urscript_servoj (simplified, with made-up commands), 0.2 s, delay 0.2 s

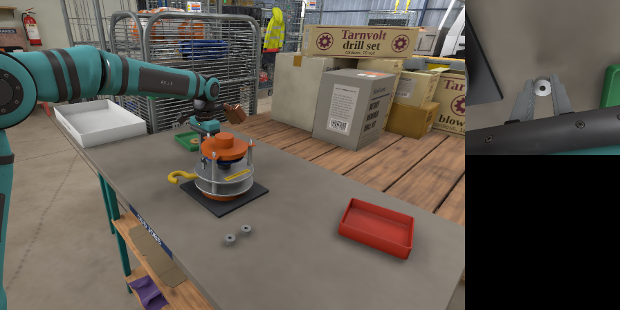R joints -14 15 89 0 76 14, 776 184 48, -1 0 -100, -2 100 0, 22. Base. Camera 260 -521 454, 61 66 -43, 74 -67 2
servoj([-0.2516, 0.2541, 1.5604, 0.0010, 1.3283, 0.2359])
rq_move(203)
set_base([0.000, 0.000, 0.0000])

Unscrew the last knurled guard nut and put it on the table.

servoj([-0.2525, 0.2646, 1.6085, 0.0000, 1.2661, 0.2601])
rq_move(225)
set_base([0.000, 0.000, -0.0001])
